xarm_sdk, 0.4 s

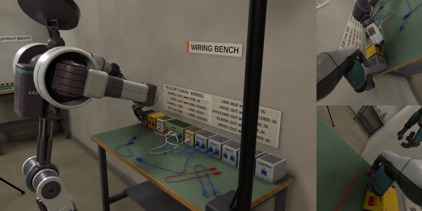R 733 407 71, 31 -1 -95, 6 100 1, 0, tips 24 44 133, 27 71 135, 9 56 78. L 760 583 205, 37 10 -92, -27 96 -1, 15, tips 24 -34 133, 26 -83 135, 9 -54 93. Base. Camera -370 -1276 739, 58 77 -27, 80 -60 -2
right.set_servo_cartesian([733.2, 406.5, 70.7, 179.4, 17.8, 176.4])
right.set_gripper_position(0)
right.move_thumb(24.0, 43.7, 133.4)
right.move_index(27.0, 70.9, 135.4)
right.move_middle(8.8, 56.0, 78.0)
left.set_servo_cartesian([760.5, 582.6, 204.6, -179.6, 22.8, -163.9])
left.set_gripper_position(104)
left.move_thumb(24.4, -33.6, 133.3)
left.move_index(25.5, -83.1, 135.5)
left.move_middle(8.7, -54.2, 92.7)
base.move(0.0, 0.0, 0.0)

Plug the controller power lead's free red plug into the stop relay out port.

right.set_servo_cartesian([747.9, 354.2, 52.2, 179.2, 17.1, 175.8])
right.move_thumb(26.4, 52.8, 129.5)
right.move_index(29.1, 61.9, 130.3)
right.move_middle(8.8, 56.0, 79.0)
left.set_servo_cartesian([760.4, 582.2, 204.6, -179.6, 22.8, -163.9])
left.set_gripper_position(101)
left.move_thumb(24.9, -33.8, 133.3)
left.move_index(25.4, -83.6, 135.0)
left.move_middle(8.7, -54.1, 92.8)
